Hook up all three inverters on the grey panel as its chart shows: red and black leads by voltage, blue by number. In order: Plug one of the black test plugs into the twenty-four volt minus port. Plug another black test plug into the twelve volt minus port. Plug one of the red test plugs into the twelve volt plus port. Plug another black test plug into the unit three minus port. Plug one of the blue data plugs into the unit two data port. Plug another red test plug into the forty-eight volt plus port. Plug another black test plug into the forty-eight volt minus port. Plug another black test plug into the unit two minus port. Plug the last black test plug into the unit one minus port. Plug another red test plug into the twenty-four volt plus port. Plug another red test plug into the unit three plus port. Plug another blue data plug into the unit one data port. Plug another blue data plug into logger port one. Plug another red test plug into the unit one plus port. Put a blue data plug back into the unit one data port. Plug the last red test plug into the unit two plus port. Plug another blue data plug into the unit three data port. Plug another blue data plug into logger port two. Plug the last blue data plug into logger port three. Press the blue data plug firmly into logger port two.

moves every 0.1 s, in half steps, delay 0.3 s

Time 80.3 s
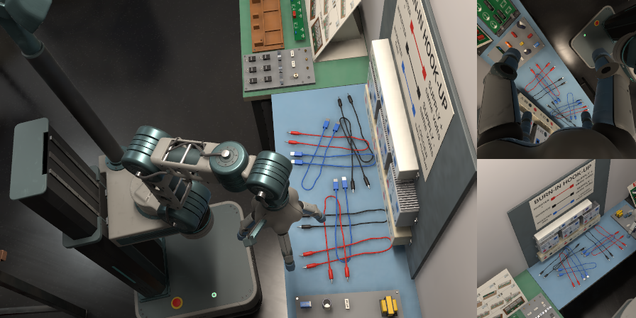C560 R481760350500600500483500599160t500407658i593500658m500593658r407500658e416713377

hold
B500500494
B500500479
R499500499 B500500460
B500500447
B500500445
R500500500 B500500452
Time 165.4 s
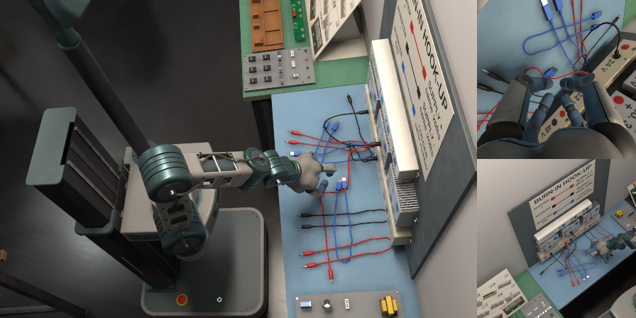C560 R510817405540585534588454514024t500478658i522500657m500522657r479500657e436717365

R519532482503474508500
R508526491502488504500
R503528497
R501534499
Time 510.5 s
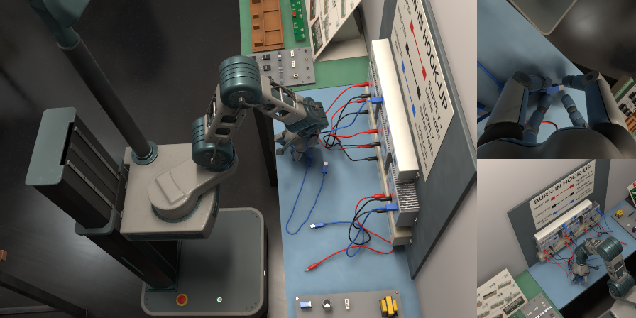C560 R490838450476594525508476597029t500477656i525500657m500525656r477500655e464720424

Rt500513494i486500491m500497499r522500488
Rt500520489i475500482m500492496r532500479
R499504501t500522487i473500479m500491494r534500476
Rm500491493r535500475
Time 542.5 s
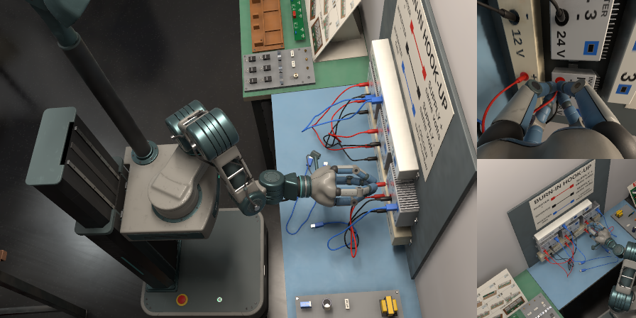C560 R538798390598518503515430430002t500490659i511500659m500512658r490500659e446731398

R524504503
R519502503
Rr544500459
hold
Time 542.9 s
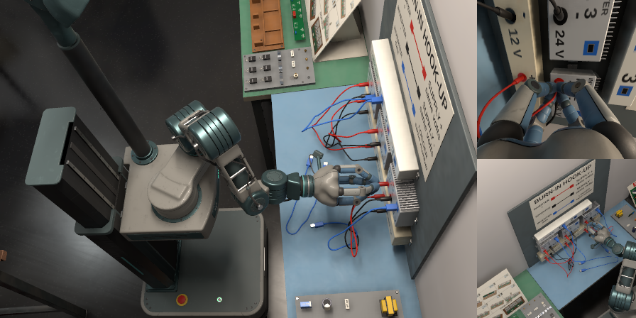C560 R540798390598518503515430430000t500490658i510500658m500509657r492500658e448732398

hold
R511502502
R506502503t500531477i456500461m500457462r544500460
R501502501t500522484i467500474m500467475r533500473
R499502501t500502495i492500491m500492492r507500491
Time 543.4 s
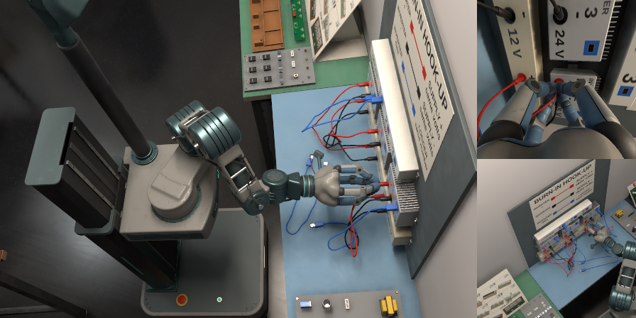C560 R540798390598518503514430430000t500490658i510500658m500509657r492500658e448731398

R496502502t500488500i511500499m500512500r488500499
R493498502500500503500t500495500i506500500m500507501r493500500
R482488502499500516500t500484502i517500502m500519502r482500501
R479480500500500527500t500490501i512500502m500513502r487500501
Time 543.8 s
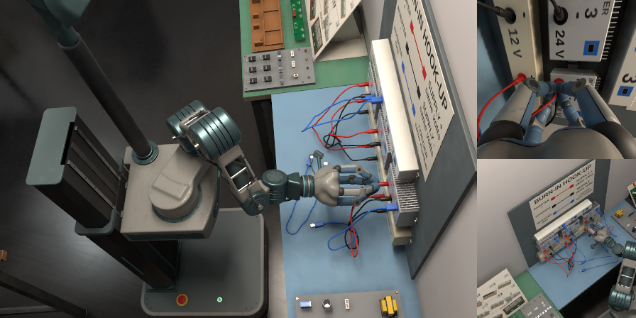C560 R541798390598518503515430430003t500488656i511500656m500510655r489500656e447731398

R477480498500500527500t500493500i509500500m500509500r491500500
R477482498500500521500t500498500i503500500
R470480500498498523500
R456480503496494529500t500499500i501500500r499500500
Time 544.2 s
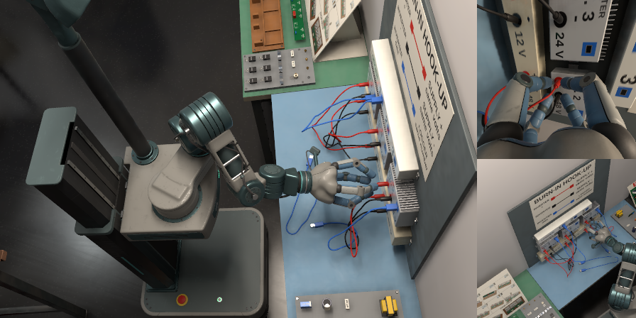C560 R536795390595531503524433430033t500474658i526500658m500526658r474500657e442722407

R438484506492488541500
R424494509490478553500
R421512515484466559500
R430532523481452559500m500501500
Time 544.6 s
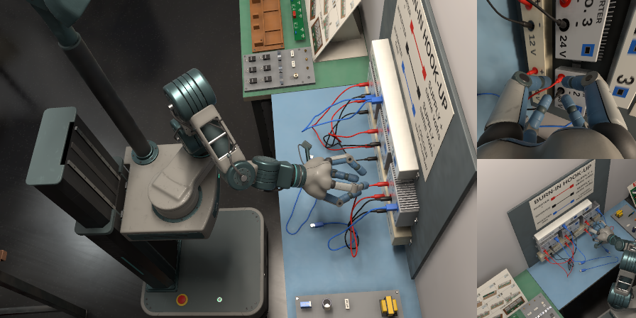C560 R527792391586550506541437434034t500473657i527500657m500527657r473500657e433715420

R449548529478440553500
R466560537478430545500
R485566543480422536500
R497572548486420528500
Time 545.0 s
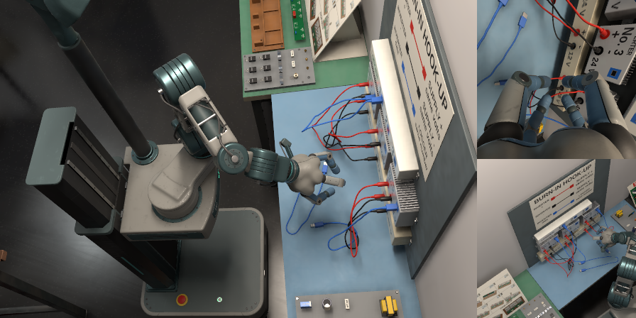C560 R513797395560578517575452455035t500473657i527500657m500527657r473500657e430713425

R507572552490424520500
R512570555494430513500
R517562553496442507500e559534489
R518552546497456503500e545532498
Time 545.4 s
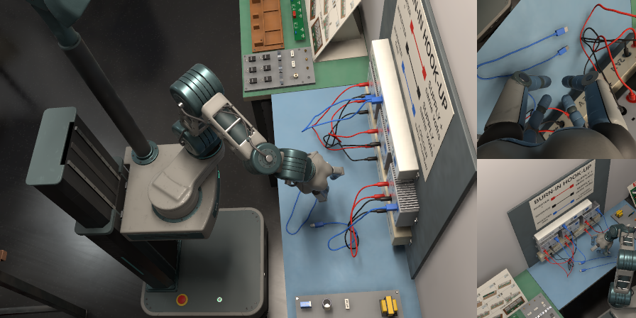C560 R509813406523592531595471514035t500473657i527500657m500528657r473500657e443717417

R514536535499470501500
R511522524500482500500
R506510511
R502502504500498497500
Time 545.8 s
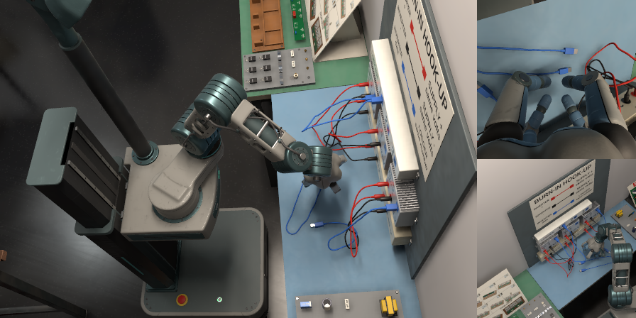C560 R512824415508593535585476546035t500473657i527500657m500528657r473500657e454723415

R499500501
R499500499500500500500
hold
hold
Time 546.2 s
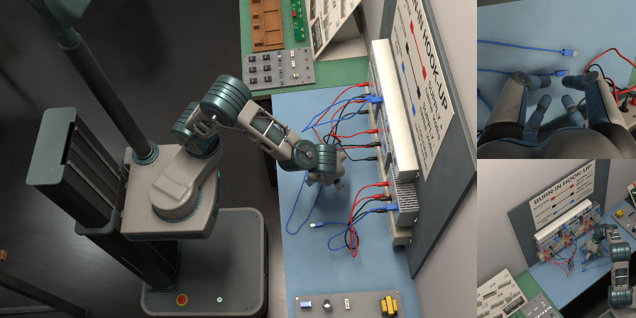C560 R513825417507593535583475550035t500473657i527500657m500528657r473500657e455724415

hold
R501516520500502500500
R500532541
R501546552500504500500
R501550550
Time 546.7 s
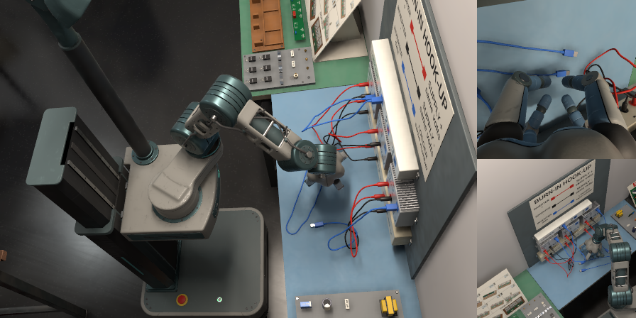C560 R513825417507593535583475550035t500473657i527500657m500528657r473500657e455724415

R500548533
R499538513
R499520501500502497500
Rt500501501i497500500m500497500r501500501
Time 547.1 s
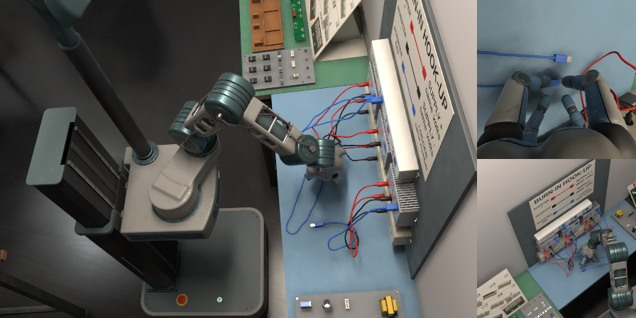C560 R513835427508593535584475548035t500473657i527500657m500528657r473500657e458727418

R500510500500500500500t500507497i486500494m500486494r512500495
R501510501t500516492i471500484m500472485r526500486
Rt500519490i469500482m500470483r529500483
Rt500510495i487500493m500487493r518500491
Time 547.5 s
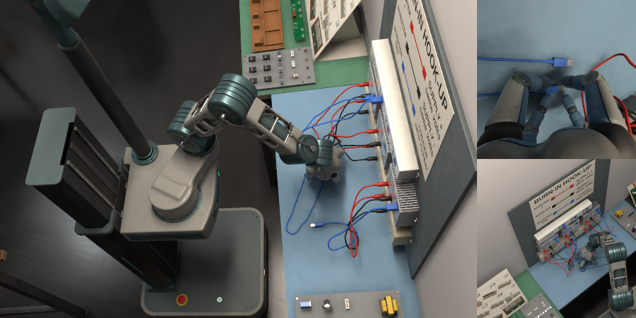C560 R513838428509593535584474547032t500476656i527500657m500527657r475500656e458728418

Rt500513494i489500494m500490494r521500488
Rt500522488i477500484m500478484r534500477
R500506500t500523486i476500482m500476482r536500475
Rt500524486i475500481m500476482r536500474
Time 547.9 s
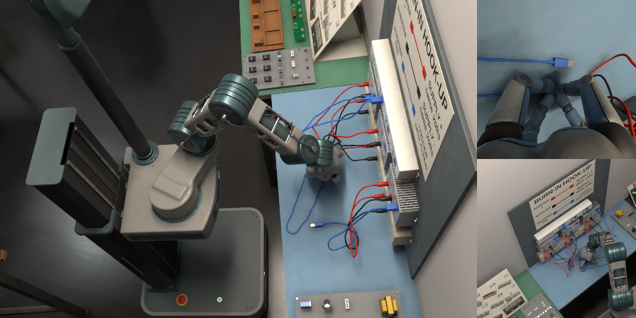C560 R513839428509593535584475547010t500480654i509500649m500510649r481500654e459728418

R500508500m500476482
hold
hold
R501504501
R501502501
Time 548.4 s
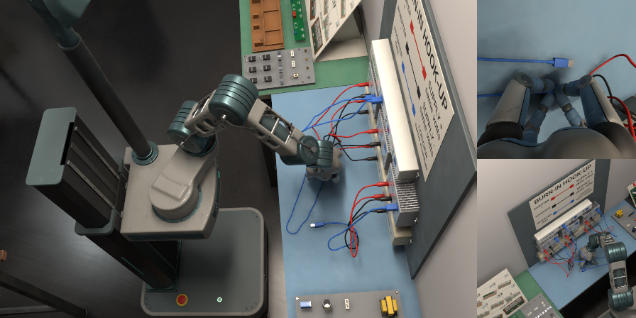C560 R513839428509593535584474548008t500481654i509500649m500509649r481500654e459728418

R500498500
R500490500
R501476499t500521488i478500484m500479484r534500477
R501466499t500516491i484500490m500485490r527500483
R501464499t500515492i486500491m500487491r525500485
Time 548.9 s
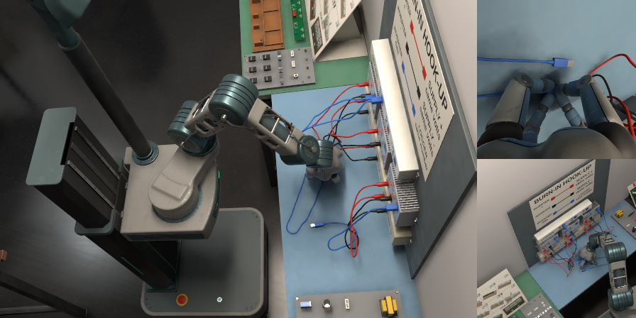C560 R513838428509593535584475547008t500481654i508500649m500509649r481500654e458728418

R500470500
R500482500m500486491
Rt500517492i485500490m500485491r527500484
hold
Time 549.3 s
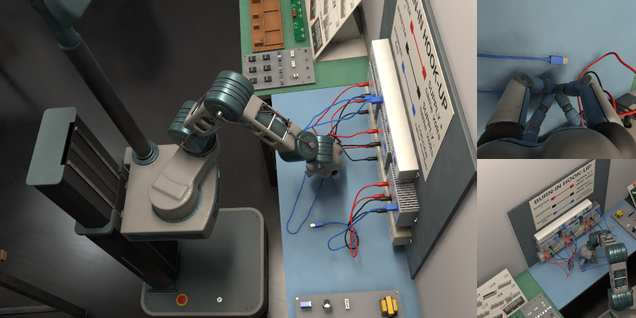C560 R513832428509593535584475547009t500481654i509500650m500509650r481500654e455725420

hold
Rt500515492i487500492m500487492r525500486
R498496493500504500500t500518491i484500490m500484490r528500483
R496488483500510500500
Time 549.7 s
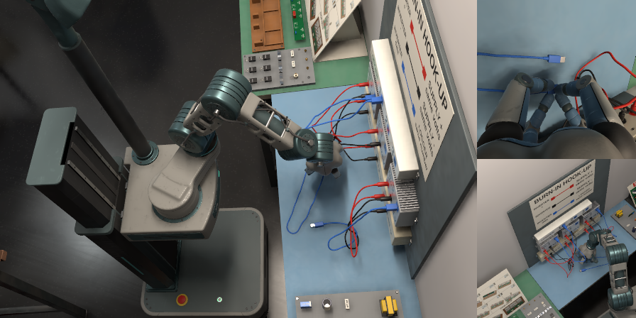C560 R513830428509593535584475547009t500481655i509500650m500509650r481500655e455725420

R494474468500520500500t500513494i490500495m500491495r521500489
R491458451500532500500t500514493i489500494m500490494r522500488
R490442437501546499500t500511495i493500496m500494496r518500491
R493430434503562497500t500512494i491500494m500491495r520500489
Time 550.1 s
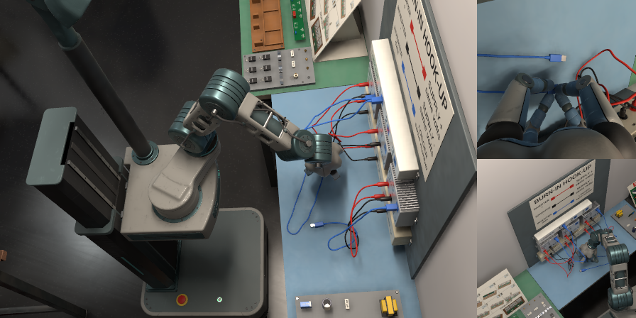C560 R512828424511593534588474541009t500481655i509500651m500509651r481500655e453723419

R497422441507572493500t500515492i486500491m500487492r525500486
R500416449509580487500t500518490i482500488m500483488r529500482
R509410460513580482500t500521488i479500485m500479485r532500478
R523406475513574477500t500524485i476500481m500476481r536500474
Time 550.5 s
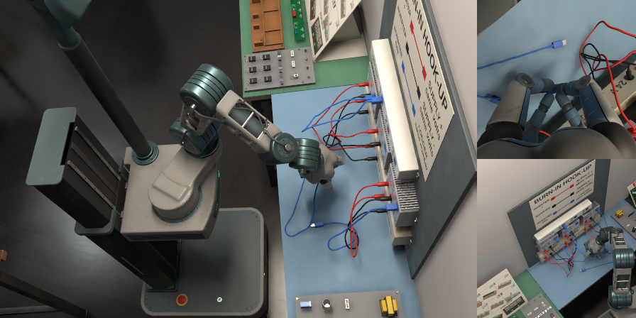C560 R511814411527592528596471501010t500481655i509500651m500510651r480500655e441717421

R539408490513566471500t500526483i473500477m500473478r539500470
R554412503510556468500i473500478
R567428512507542471500
R577450519503528479500t500525484
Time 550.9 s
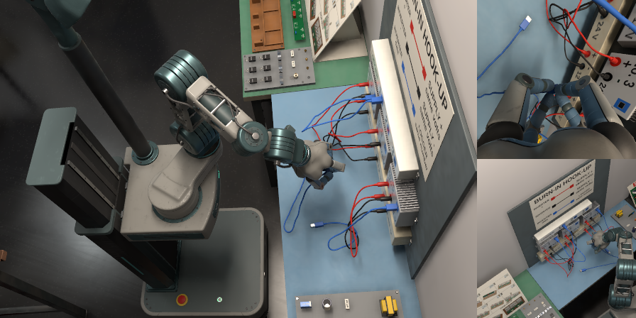C560 R517794405554583514576459450008t500481655i508500650m500509650r481500655e427713430

R577474516501518484500
R570492512501514487500
R553500507502510491500
R536504503503506494500
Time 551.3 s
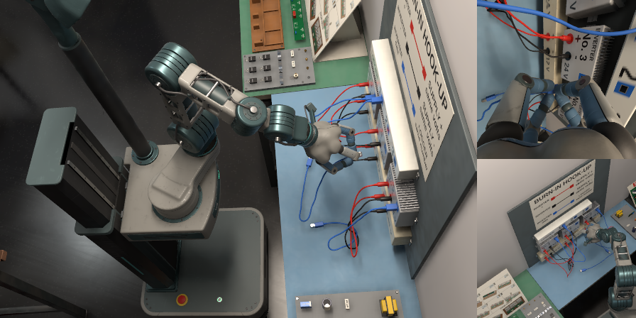C560 R532783407568573502555451433008t500482655i508500650m500509650r481500655e426713433

R520504499501504496500
Rt500521488i479500484m500479485r533500477
Rt500517491i484500489m500484489r528500482
hold
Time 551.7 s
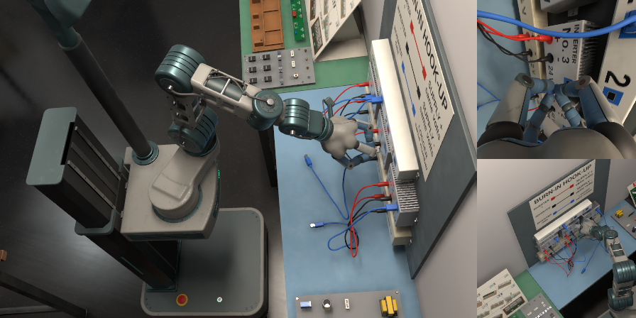C560 R540783408572570499549449429008t500482655i508500650m500509650r481500655e430714431

R500500500
hold
hold
R503498503499500510500
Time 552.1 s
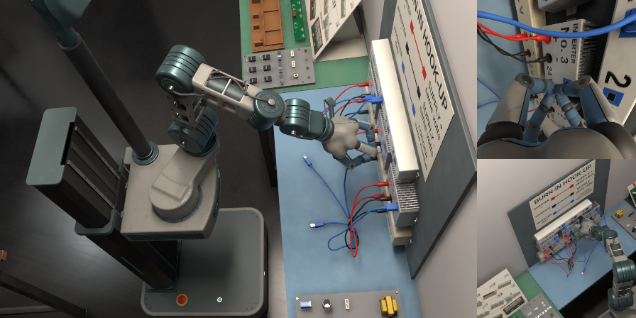C560 R540783408572570499548449429009t500481655i508500651m500509651r481500655e430714432

R507496504498500517500
R511494502498500520500
R511494502499500516500
R511496499499500510500
R508498500
